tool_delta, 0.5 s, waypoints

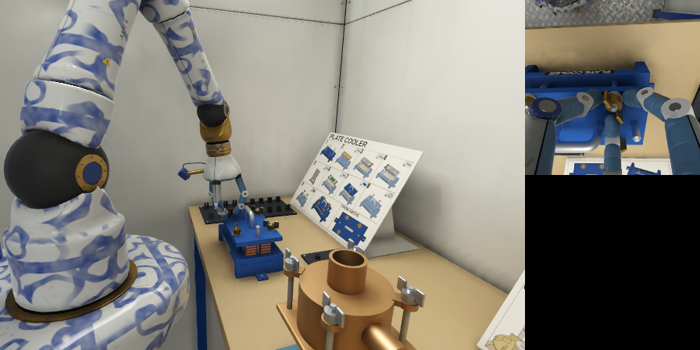R -83 283 720, 12 99 1, 23 -4 97, 26, tips 0 -21 146, 18 11 146, -18 10 147. Base. Camera 1232, 1 25 97, 100 -2 0

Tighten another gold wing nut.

R501501500500500518490t500505500i496498500m505497500
